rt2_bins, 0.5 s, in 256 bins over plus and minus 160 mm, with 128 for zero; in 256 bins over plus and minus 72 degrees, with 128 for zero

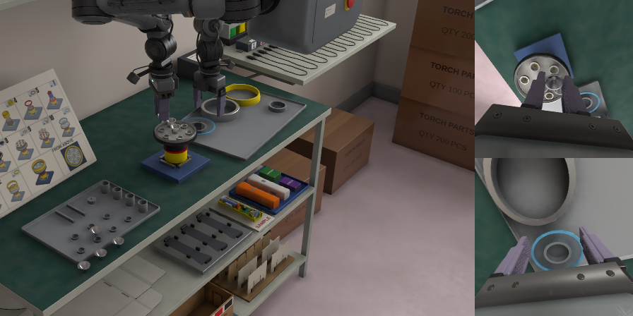R 410 -166 66, -1 0 -100, -100 2 1, 84. L 370 118 176, 0 0 -100, 84 -54 0, 30. Base. Camera -791 1467 1125, 47 -71 -53, -82 -57 4

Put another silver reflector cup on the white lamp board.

0 128 128 128 128 128 128 28 128 128 106 128 128 128 183 128 128 128
